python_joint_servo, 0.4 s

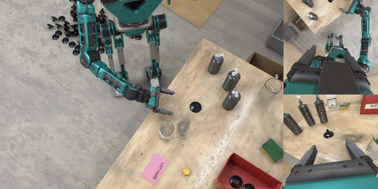R joints 47 10 -44 72 -100 52 -47, 570 86 58, 25 87 -42, 96 -28 0, 94. L joints 170 21 -127 74 -24 115 -138, 311 154 506, 0 0 -100, 0 -100 0, 94. Torso joints 204. Camera 1120 -147 1587, -37 6 -92, 18 98 -1
right.servo_j([0.820, 0.167, -0.760, 1.258, -1.748, 0.905, -0.818])
right.gripper.move(0.094)
left.servo_j([2.959, 0.375, -2.221, 1.291, -0.411, 2.007, -2.401])
left.gripper.move(0.094)
torso.move(0.204)

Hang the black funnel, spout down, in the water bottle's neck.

right.servo_j([0.837, 0.111, -0.756, 1.215, -1.788, 0.900, -0.802])
left.servo_j([2.958, 0.372, -2.221, 1.282, -0.411, 2.013, -2.403])
torso.move(0.202)
